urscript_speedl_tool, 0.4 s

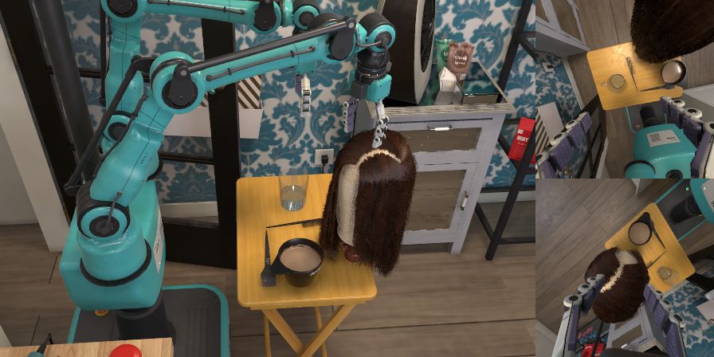R 224 762 1065, 0 100 0, -68 0 73, 74. L 89 800 1257, 0 100 0, 7 0 -100, 116. Camera 1209, 0 65 76, 100 0 0

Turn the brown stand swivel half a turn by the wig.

speedl(in_tool([-0.003, 0.003, -0.001, 0.01, 0.01, 0.06]), a=5) # right
rq_move(93) # right
speedl(in_tool([0.000, 0.000, 0.000, 0.00, 0.00, 0.00]), a=5) # left
rq_move(0) # left
